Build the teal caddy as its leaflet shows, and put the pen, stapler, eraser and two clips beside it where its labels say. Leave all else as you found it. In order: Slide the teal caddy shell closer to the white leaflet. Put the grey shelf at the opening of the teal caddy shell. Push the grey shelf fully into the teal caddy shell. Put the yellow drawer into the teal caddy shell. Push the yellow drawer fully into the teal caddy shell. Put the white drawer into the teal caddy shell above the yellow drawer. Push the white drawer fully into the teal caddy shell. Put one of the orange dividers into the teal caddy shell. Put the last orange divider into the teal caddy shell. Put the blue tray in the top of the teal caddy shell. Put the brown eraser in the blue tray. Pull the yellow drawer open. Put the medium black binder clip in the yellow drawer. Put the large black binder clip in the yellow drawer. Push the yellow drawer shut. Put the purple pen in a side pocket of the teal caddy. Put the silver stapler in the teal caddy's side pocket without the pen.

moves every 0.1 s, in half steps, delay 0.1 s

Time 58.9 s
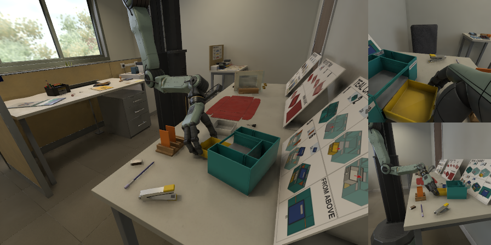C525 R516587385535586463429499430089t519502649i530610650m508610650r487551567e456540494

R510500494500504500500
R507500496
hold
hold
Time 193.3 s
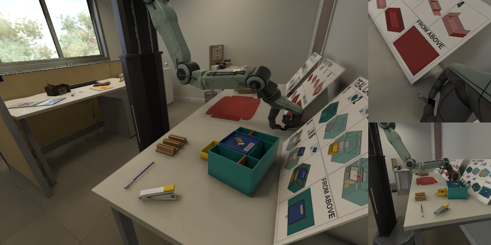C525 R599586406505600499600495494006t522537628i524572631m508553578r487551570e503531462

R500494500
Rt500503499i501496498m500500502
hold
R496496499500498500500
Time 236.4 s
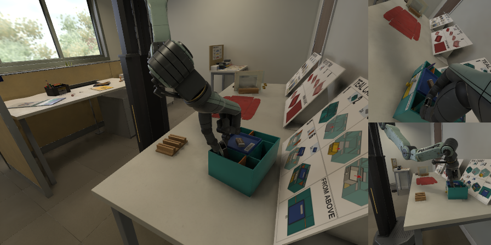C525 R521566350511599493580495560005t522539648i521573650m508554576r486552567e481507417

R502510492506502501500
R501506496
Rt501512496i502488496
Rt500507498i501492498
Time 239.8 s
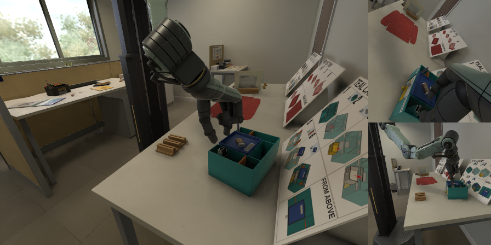C525 R519556351514598489581495559021t519528648i520585650m508553589r487548580e479511420

R476484529475504485500t500489500i500511500
R476484531473502483500t500489500i500510500
R471484532471502483500t500491500i500509500
R469482533469504482500
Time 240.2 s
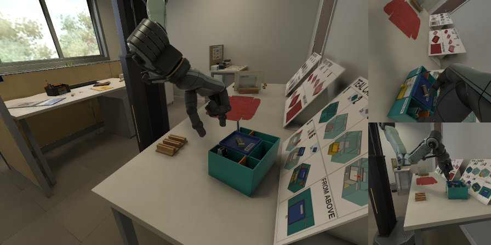C525 R513551357526590465582498557043t519513649i519599650m508553589r487548580e473524435

R468480535468504480500
R471482534468502480500
R474486531471502483500
R477488525477504486500
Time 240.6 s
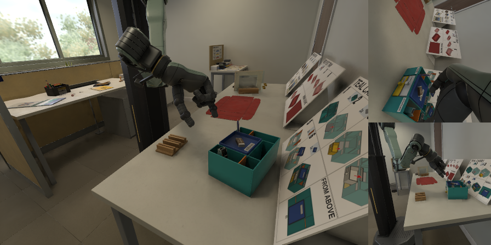C525 R508547363536577448583500556045t519512649i519601650m508553589r487548580e468533452

R483492518480502489500
R489494512485500492500
hold
R498500501
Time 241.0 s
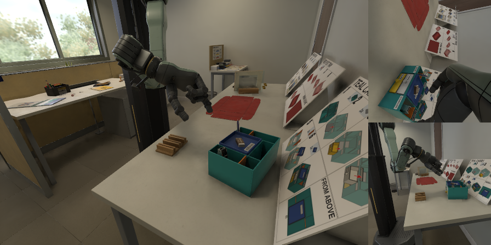C525 R505545365539569439584501555045t519512649i519601650m508553589r487548580e467536459

hold
R500500500
hold
hold
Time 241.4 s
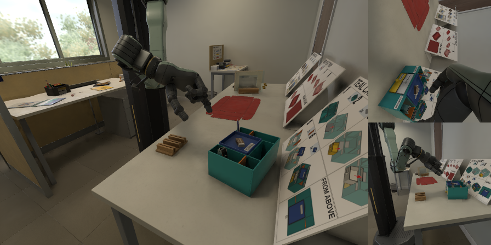C525 R505545365539569439584500555045t519512649i519601650m508553589r487548580e467536459

hold
hold
hold
hold
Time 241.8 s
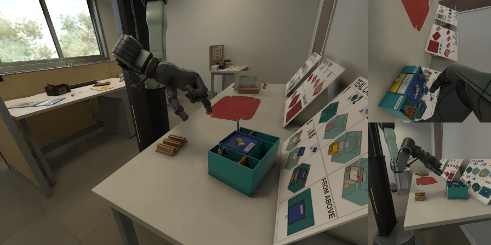C525 R505545365539569439584500555045t519512649i519601650m508553589r487548580e467536459

hold
hold
hold
hold
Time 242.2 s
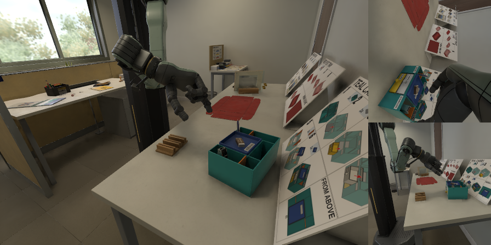C525 R505545365539569439584500555045t519512649i519601650m508553589r487548580e467536459

done
